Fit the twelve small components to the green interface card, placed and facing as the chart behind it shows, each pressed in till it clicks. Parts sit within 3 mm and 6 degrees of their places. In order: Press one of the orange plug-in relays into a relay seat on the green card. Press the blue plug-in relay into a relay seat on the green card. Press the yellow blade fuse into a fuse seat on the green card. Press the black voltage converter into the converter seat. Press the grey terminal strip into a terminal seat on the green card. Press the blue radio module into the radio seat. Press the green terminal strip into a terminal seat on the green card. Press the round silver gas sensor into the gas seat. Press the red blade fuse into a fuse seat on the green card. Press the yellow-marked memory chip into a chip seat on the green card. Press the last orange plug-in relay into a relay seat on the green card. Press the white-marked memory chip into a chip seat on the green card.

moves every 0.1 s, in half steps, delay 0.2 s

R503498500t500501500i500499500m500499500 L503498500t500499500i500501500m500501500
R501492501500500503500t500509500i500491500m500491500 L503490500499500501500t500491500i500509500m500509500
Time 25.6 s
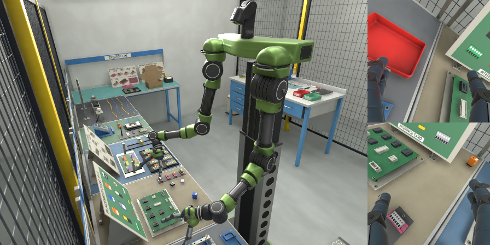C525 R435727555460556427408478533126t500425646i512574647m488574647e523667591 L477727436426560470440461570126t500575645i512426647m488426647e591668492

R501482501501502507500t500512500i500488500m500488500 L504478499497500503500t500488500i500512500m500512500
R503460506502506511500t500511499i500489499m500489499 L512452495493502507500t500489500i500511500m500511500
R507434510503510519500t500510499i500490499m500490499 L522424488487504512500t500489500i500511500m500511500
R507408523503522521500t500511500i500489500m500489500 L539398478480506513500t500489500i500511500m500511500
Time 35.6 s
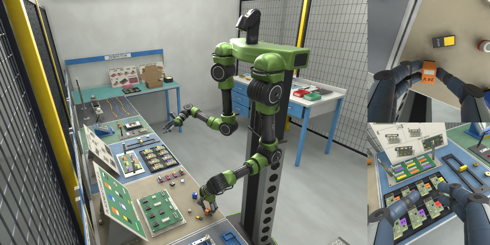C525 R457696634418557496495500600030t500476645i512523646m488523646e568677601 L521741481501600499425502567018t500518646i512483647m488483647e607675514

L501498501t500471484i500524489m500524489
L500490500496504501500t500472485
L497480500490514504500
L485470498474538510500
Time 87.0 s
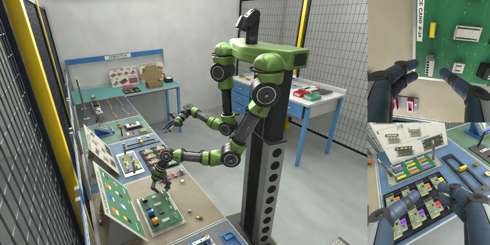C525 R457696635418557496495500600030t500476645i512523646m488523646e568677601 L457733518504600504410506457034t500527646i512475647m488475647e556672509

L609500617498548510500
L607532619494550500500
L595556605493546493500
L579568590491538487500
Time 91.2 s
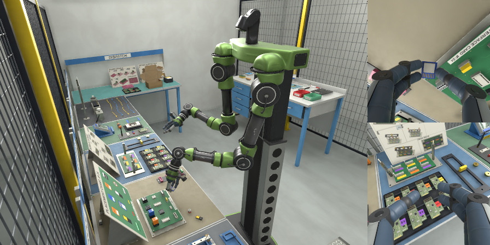C525 R457696635418557496495500600030t500476645i512523646m488523646e568677601 L472731516491598518457513411021t500519645i512481647m488481647e571676507

L453504386492404494500
L455510387486408488500
L457518399484424479500
L465524416486440472500
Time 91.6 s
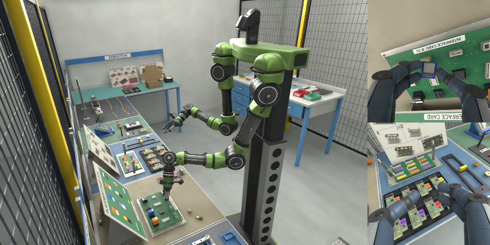C525 R457696635418557496495500600030t500476645i512523646m488523646e568677601 L464731498484598510509512401021t500519645i512481647m488481647e559673505

L476520444489462473500
L488512465494478478500
L497504484496490487500
hold
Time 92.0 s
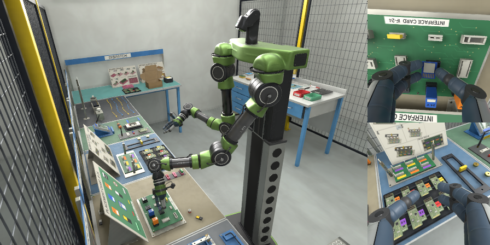C525 R457696634418557496495500600030t500476645i512523646m488523646e568677601 L458735485497600500541501409021t500519645i512481647m488481647e540664503

hold
hold
hold
L500500500
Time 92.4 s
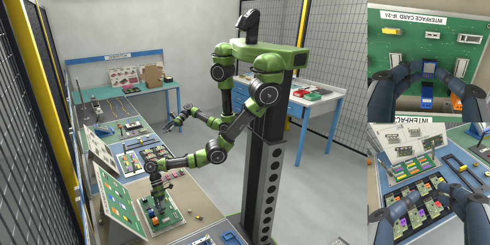C525 R457696635418557496495500600030t500476645i512523646m488523646e568677601 L458735483501600499544498410021t500519645i512481647m488481647e535661502

hold
hold
L501500499
L502504496
L502506496
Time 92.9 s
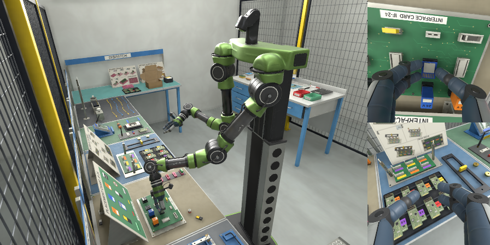C525 R457696635418557496495500600030t500476645i512523646m488523646e568677601 L458735483501600499544498410021t500519645i512481647m488481647e534660502

L501508499500498500500
L501508499
L501506499
L503504500
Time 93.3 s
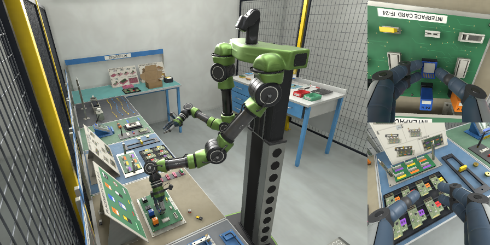C525 R457696635418557496495500600030t500476645i512523646m488523646e568677601 L458736483501600499544498410021t500519645i512481647m488481647e534660502

L503504500
hold
hold
hold
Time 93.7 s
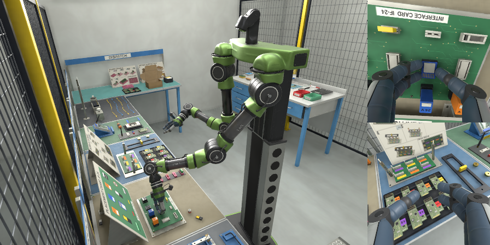C525 R457696635418557496495500600030t500476645i512523646m488523646e568677601 L458737483501600499544498410021t500520645i512481647m488481647e533660502

Lt500498500
Lt500499500i500501500m500501500
Lt500501500i500499500m500499500
Lt500502500i500498500m500498500
Lt500503500i500497500m500497500
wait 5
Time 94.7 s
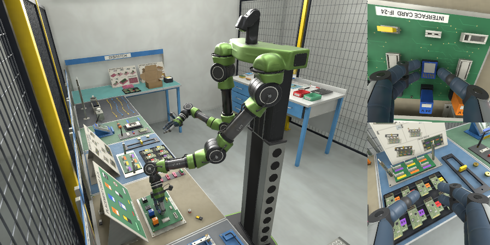C525 R457696635418557496495500600030t500476645i512523646m488523646e568677601 L458738483501600499544498410028t500523646i512478647m488478647e533659502

L501496499
L501488499
L501478501
L499478511501500501500
L496482522503502503500
L494490529506502503500
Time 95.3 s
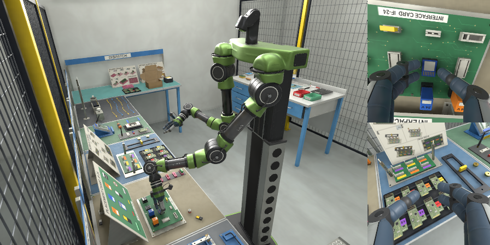C525 R457696635418557496495500600030t500476645i512523646m488523646e568677601 L458736483501600499545498410028t500523646i512478647m488478647e533660502

L493496531
L495504521
L498510513
L501514504
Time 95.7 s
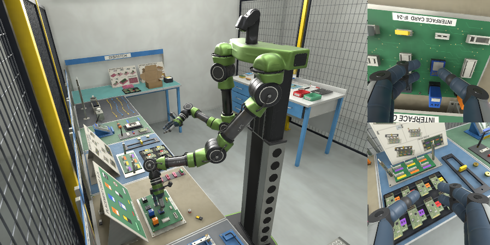C525 R457696635418557496495500600030t500476645i512523646m488523646e568677601 L456734488499600501544501410028t500523646i512478647m488478647e534660503

L504518502501500501500
L506524500
L506528500
L507528502
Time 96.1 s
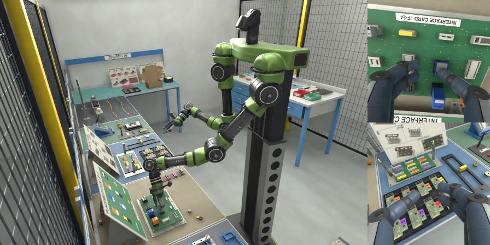C525 R458695635418557496495500600030t500476645i512523646m488523646e568676601 L456735488499600500544501410029t500524645i512478647m488478647e533659504

L504524502
L504510502
L501498501
L501496501
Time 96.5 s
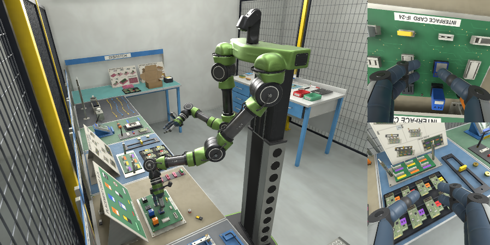C525 R458696635418557496495500600030t500476645i512523646m488523646e568676601 L456735488499600499544500410029t500524644i512478647m488478647e532659504

Lt500499501
hold
L504498499
hold
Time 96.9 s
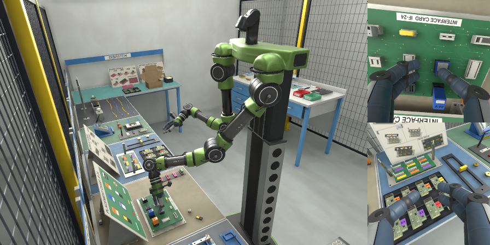C525 R457696635418557496495500600030t500476645i512523646m488523646e568677601 L456735489499600501544501410030t500525646i512478647m488478647e533659504

Lt500499500
hold
hold
L503488500501498504500
L505476506502496511500
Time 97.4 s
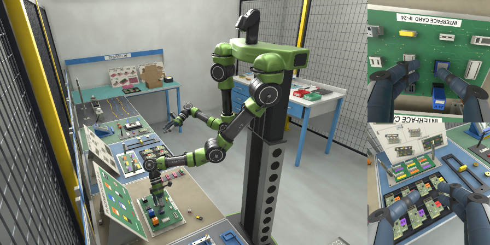C525 R457696635418557496495500600030t500476645i512523646m488523646e568677601 L456735489499600501544502410028t500523646i512478647m488478647e533660504

L514466528508482533500
L527464551517466555500t500501500
L541468581527448562500
L549474602535436560500
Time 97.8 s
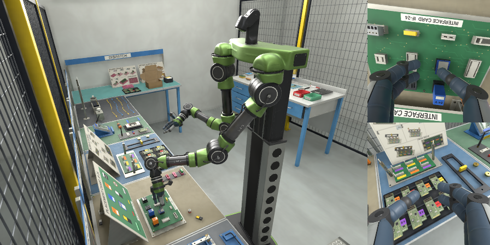C525 R457696635418557496495500600030t500476645i512523646m488523646e568677601 L456732490493600502546506411028t500523646i512478647m488478647e538663504

L553484619543428547500
L553492627548426535500
L553498636549424521500
L552504639549426507500
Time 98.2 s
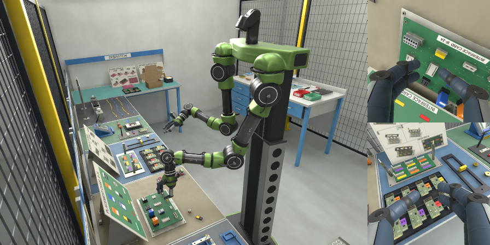C525 R458695635418557496495500600030t500476645i512523646m488523646e568677601 L462728505459591510564536433029t500524646i512478647m488478647e559673505

L554506643546426494500
L554510643543428482500
L554512646538430471500
L552516644532432461500
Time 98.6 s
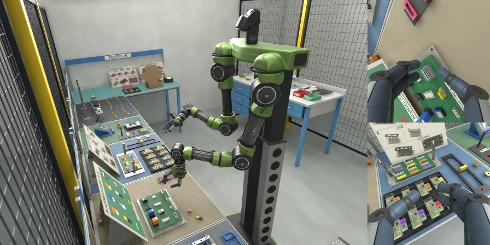C525 R457696635418557496495500600030t500476645i512523646m488523646e568677601 L469728527446584512580555475029t500524646i512478647m488478647e569675507

L551516646525436450500
L548520643516440443500
L543522634505448437500
L537522618496458436500
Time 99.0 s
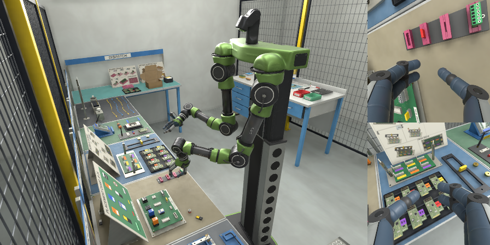C525 R457696635418557496495500600030t500476645i512523646m488523646e568677601 L477730549458590509590540518029t500524646i512478647m488478647e566674512

L528518588493472447500
L521512559492484461500
L513506532494492476500
hold
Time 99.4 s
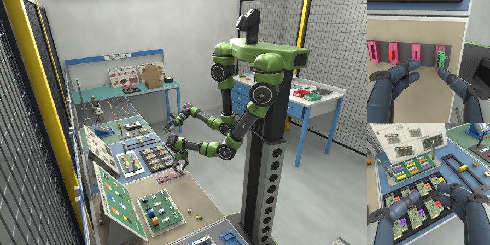C525 R457696635418557496495500600030t500476645i512523646m488523646e568677601 L483734569488599502591510541029t500524646i512478647m488478647e551668522

L506498503
hold
hold
hold
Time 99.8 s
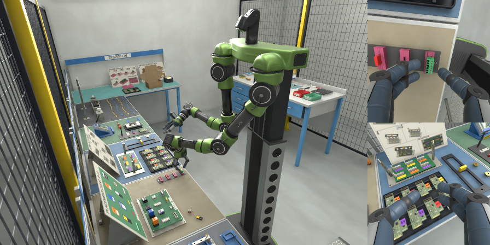C525 R457696635418557496495500600030t500476645i512523646m488523646e568677601 L485735573498600499590502544029t500524646i512478647m488478647e545664526

L503506500t500497500i500503500m500503500
L503514500501502501500t500496499i500502500m500502500
L503522500i500502500m500502500
L501524499t500499500
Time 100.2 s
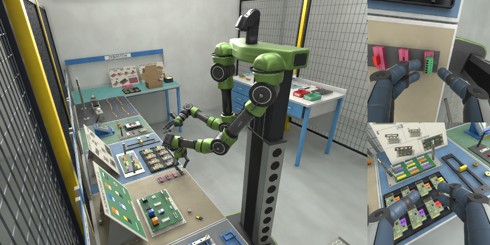C525 R457696635418557496495500600030t500476645i512523646m488523646e568677601 L485736573499600499590502544026t500523646i512479647m488479647e545664526

L501522499
L501518499
L501510499
hold
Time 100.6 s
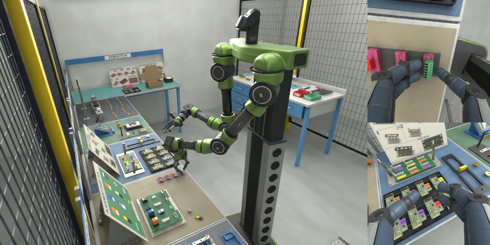C525 R457696635418557496495500600030t500476645i512523646m488523646e568677601 L485740573498600499590502543024t500521646i512480647m488480647e545663526

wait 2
Lt500494500i500505500m500505500
hold
Lt500494500i500505500m500505500
Lt500494500i500505500m500505500
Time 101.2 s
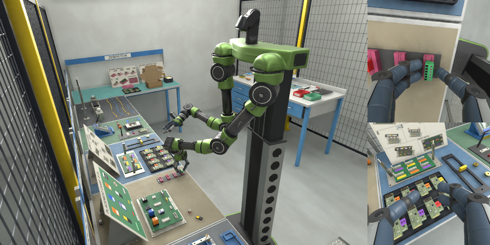C525 R457696635418557496495500600030t500476645i512523646m488523646e568677601 L485741573498600499590502543021t500520646i512481647m488481647e544663527

Lt500494500i500505500m500505500
Lt500498499i500501499m500501499
Lt500491495i500507497m500507497
Lt500483491i500513494m500513494
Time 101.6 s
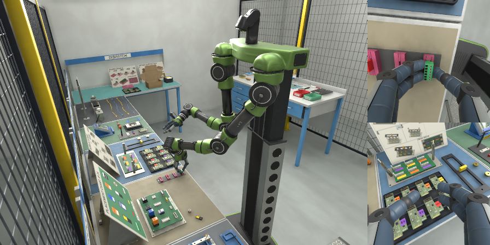C525 R457696635418557496495500600030t500476645i512523646m488523646e568677601 L485741573498600499590502543011t500514647i512486647m488486647e544663527

Lt500479489i500517493m500517493
Lt500481490
L503494500i500517493m500517493
L503486500t500482491
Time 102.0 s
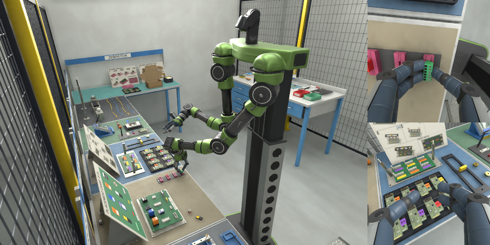C525 R457696635418557496495500600030t500476645i512523646m488523646e568677601 L485741573498600499590502543008t500512645i512486646m488486646e544663527

L503478494504502507500
L504470486513508520500
L504468469525518539500
L504466448535532560500
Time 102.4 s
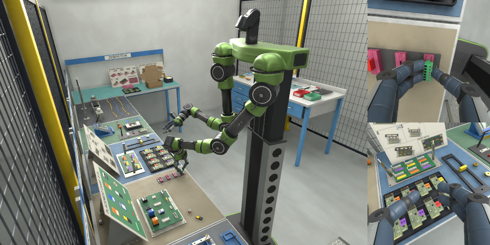C525 R457696635418557496495500600030t500476645i512523646m488523646e568677601 L485739573497600500590503543008t500511644i512486646m488486646e545664526

L507468427537546571500
L505472410533558578500
L502478398524566581500
L500484392514570579500
